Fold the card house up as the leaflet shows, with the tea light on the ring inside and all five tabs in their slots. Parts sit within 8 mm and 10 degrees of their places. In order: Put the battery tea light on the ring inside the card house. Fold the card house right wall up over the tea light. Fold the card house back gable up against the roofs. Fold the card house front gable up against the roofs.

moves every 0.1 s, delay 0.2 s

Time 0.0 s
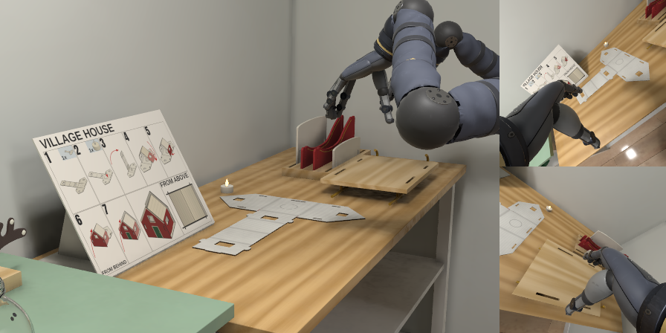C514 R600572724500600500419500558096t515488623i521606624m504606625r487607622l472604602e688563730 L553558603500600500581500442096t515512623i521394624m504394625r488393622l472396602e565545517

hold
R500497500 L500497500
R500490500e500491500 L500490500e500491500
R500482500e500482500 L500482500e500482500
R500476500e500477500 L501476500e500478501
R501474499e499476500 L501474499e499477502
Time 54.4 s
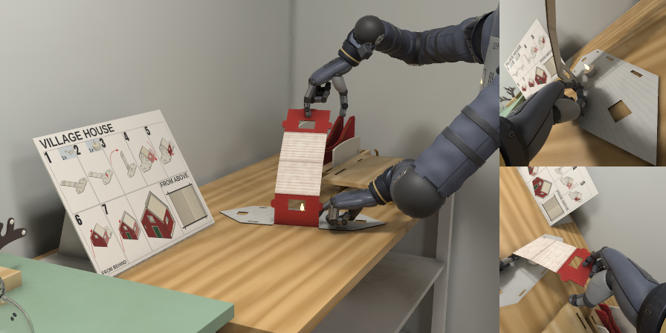C514 R543569686504599516400503506046t515505625i515588625m506543575r490540566l479539559e611534743 L548634645471595508592530473000t533422595i529390621m505460564r490462559l478463555e572585555

R495509489508508500500t500503500i500496500
R496509489508508500500t500503500e469508482
R497509489509507500500
R498509494507505500500t500503500
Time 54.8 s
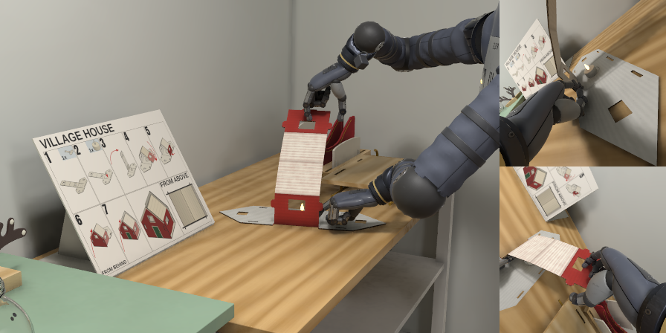C514 R542572683505597526401502515039t515509625i515583625m506543575r490540566l479539559e600538738 L548634645471595508592530473000t533422595i529390621m505460564r490462559l478463555e572585555

R499510501i500496500m500500499
R501510507t500510499i501488499m500500497r500500498l500501498
R502510509t501517498i502482497r500500497l501500497
R501508506500500500500t500499500i500504500m500500501r500500501l500500501
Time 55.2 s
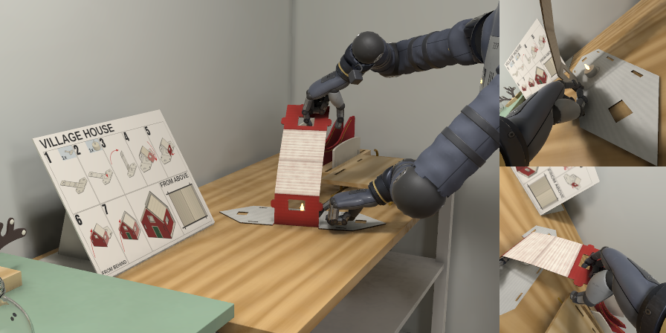C514 R542576681508594534403500523034t515512625i515579625m506543574r490540566l479539559e593541734 L548634645471595508592530473000t533422595i529390621m505460564r490462559l478463555e572584555

R500505503i499510501l500500502
R499502500t499490501i498513502r499500503l500500502
Ri499505500
Ri500501500
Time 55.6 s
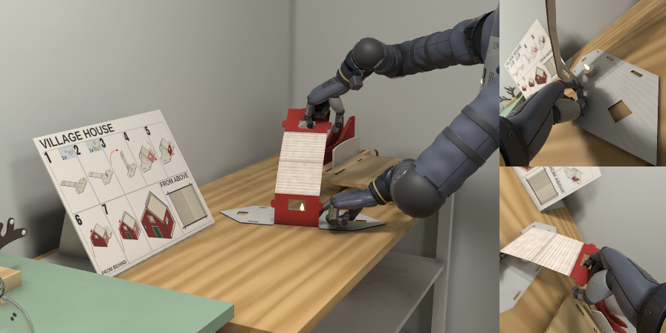C514 R543578683508594534403500523031t515515624i515578625m506543574r490540566l479539559e595542735 L548634645471595508592530473000t533422595i529390621m505460564r490462559l478463555e572584555

Rt500511500i500490500
Rt500514500i500488500r500500499
Ri500488500
Rt500511500i500491500
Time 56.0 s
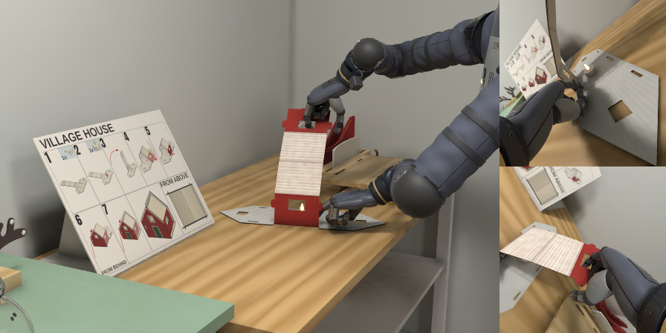C514 R543578683508594534403500523023t515521625i515573626m506543574r490540567l479539560e595542735 L548634645471595508592530473000t533422595i529390621m505460564r490462559l478463555e572584555

Rt500507498i501490498m500500499l500500499
Rt502518494i503480493m500500497r500500497l500500498
Rt503530488i505470487l501500497
Rt503531487i505471487m500500497
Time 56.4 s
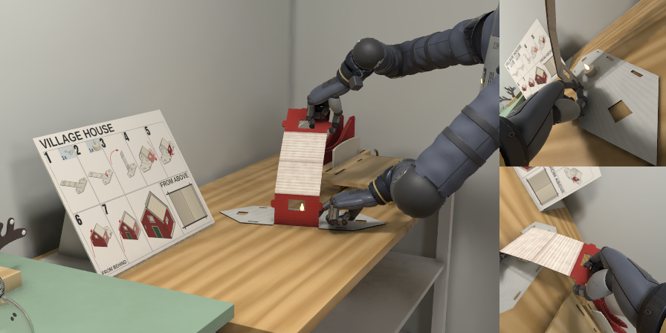C514 R543578683507594534403500523012t515528625i515566625m506543574r490540566l479539559e595542735 L548634645471595508592530473000t533422595i529390621m505460564r490462559l478463555e572584555

Ri504474489m500500497r500500497l501501497
Ri503476490
Rt503527489m500500497r500500497l500500498
Rm500500497r500501497l500500498
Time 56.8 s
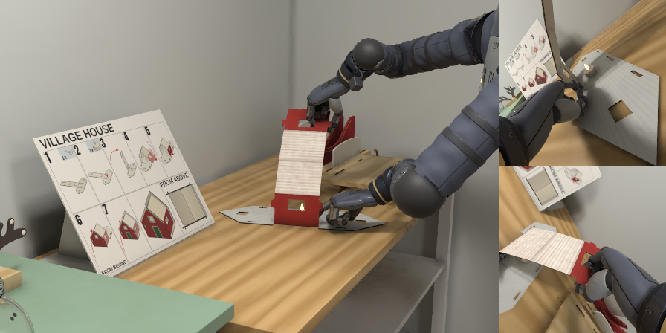C514 R542578683507594535403499522006t516532622i517560623m506544571r490540562l479540555e595542735 L548634645471595508592530473000t533422595i529390621m505460564r490462559l478463555e572584555

R499499499
R498498494498501499500m500500497r500501497l500501498
R496496488496501500500
R495494482495500500500
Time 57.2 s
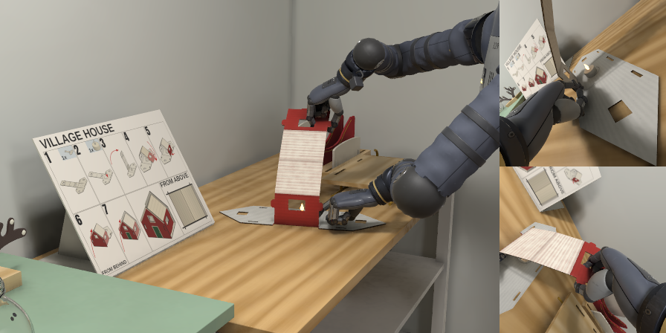C514 R542578682507594534403499523006t516532622i518560623m506545569r490541559l478540553e594542734 L548634645471595508592530473000t533422595i529390621m505460564r490462559l478463555e572584555

R494494478495500500500m501500497r500501498l500501499e483499489
R493495477495500500500e482494490
R493497477494500500500e483492489
R493498477494500500500m500500497r500502499l500501499e483490488
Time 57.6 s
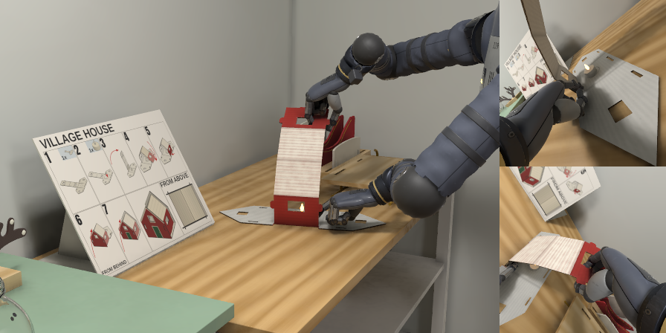C514 R540576674506596528403499523006t516531623i517560623m506545567r490541557l478541552e589542731 L548634645471595508592530473000t533422595i529390621m505460564r490462559l478463555e572584555

R494501481493501500500e489493493
R496504489491501501500e501499501
R499509499488500502500
R501513508485500503500
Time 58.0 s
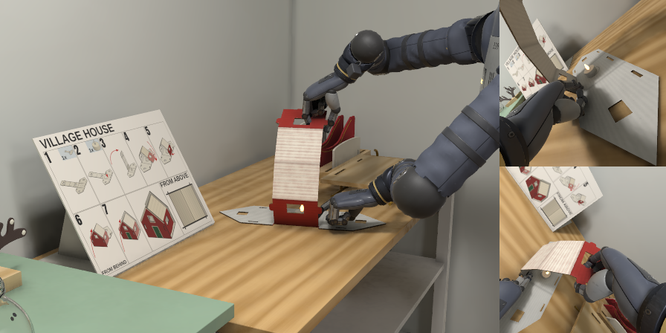C514 R538575664504598518403499523006t516531622i517560623m506546564r490543556l478542551e583539727 L548634645471595509592530473000t533422595i529390621m505460564r490462559l478463555e572585555

R502516513483500503500
R502517514483500503500
R501518512483500503500
R501518510483500503500
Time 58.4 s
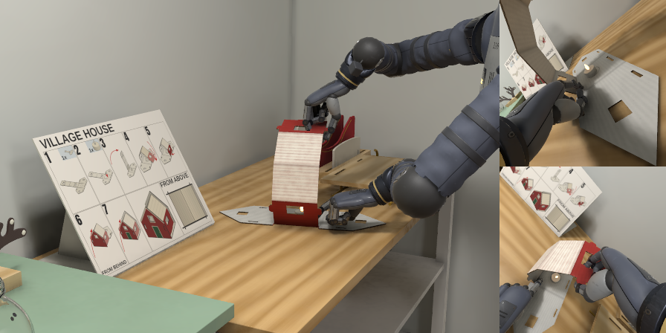C514 R539581667499600498403499523006t516532622i517560623m506545564r490543556l478542551e594541734 L548634645471595508592530473000t533422595i529390621m505460564r490462559l478463555e572584555

R500517508485500503500 Li498520505
R500513506489499502500
R499508503493499501500t504528488m500500499
hold
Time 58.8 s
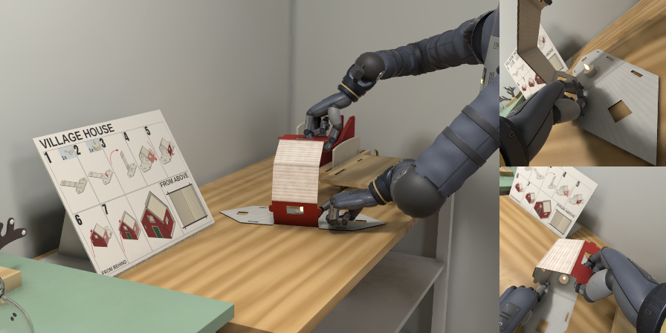C514 R540588670494596474403500523006t516532622i518560623m506545564r490543556l478542551e614540743 L548634645471595508592530473000t533422595i529390621m505460564r490462559l478463555e572584555

R499502500499500500500
hold
hold
Rt502514496i501487496
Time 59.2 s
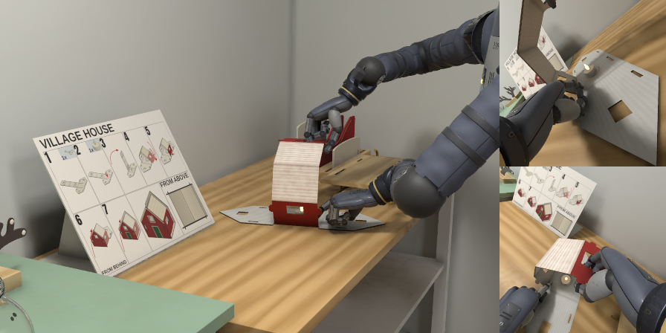C514 R540589670493596472403499523005t517533622i518560623m506546563r490543556l478542551e615540744 L548634645471595508592530473000t533422595i529390621m505460564r490462559l478463555e572584555

Rt500499500i500499500
Rt500499500i500501500
Rt500498500i500502500
hold
hold
